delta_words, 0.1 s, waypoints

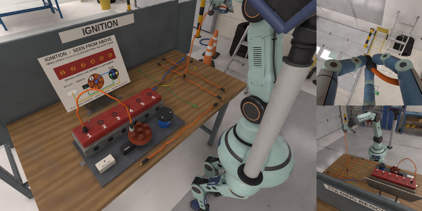R 374 274 1023, 75 59 30, -34 -4 94, 11, tips 0 -13 145, 14 6 146, -11 7 146. Base. Camera 1621, 0 69 72, 100 -1 0

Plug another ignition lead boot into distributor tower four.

R left 3 near 20 cw 2 tipleft 2 close 11t500512494i481491488m518490489 B500500500
